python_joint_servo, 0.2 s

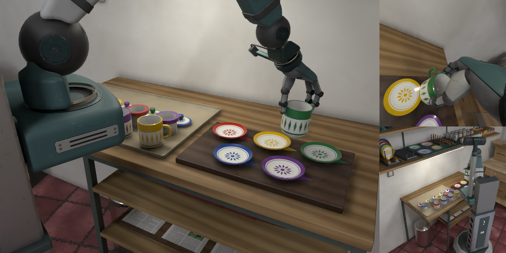R joints 17 34 110 -1 1, 613 -148 151, 0 1 -100, 96 -29 0, 65, tips 14 5 124, 21 84 125, 4 87 125. Torso joints 734. Base. Camera -105 -607 484, 55 71 -44, 79 -61 0
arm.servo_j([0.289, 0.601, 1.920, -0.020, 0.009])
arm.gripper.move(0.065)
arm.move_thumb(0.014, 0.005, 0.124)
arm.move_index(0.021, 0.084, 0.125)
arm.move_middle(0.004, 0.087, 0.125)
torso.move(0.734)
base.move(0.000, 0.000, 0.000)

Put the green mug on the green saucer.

arm.servo_j([0.353, 0.699, 1.792, 0.006, -0.001])
arm.gripper.move(0.050)
arm.move_thumb(0.016, 0.026, 0.123)
arm.move_index(0.020, 0.073, 0.125)
arm.move_middle(0.005, 0.077, 0.124)
